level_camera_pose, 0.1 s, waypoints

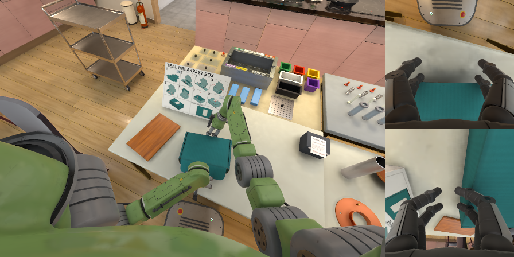R 109 745 457, -27 96 5, -20 0 -98, 24, tips 18 -23 146, 18 17 145, -18 23 147, -18 -23 147. L 27 794 179, 3 99 14, -98 0 20, 110, tips 18 63 147, 18 -63 146, -18 -63 147, -18 64 146. Base. Camera 1607, 0 85 53, 100 0 0
R527686364473596505480500402024t500500500i500500500m500500500r500500500 L507699295503599514402500520110t500500500i500500500m500500500r500500500 B500500500

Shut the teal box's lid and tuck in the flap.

R527687364473596505479500402035t500499501i500511502m500501499 L508689301503599514402500520110i500500501m500502500r500498501
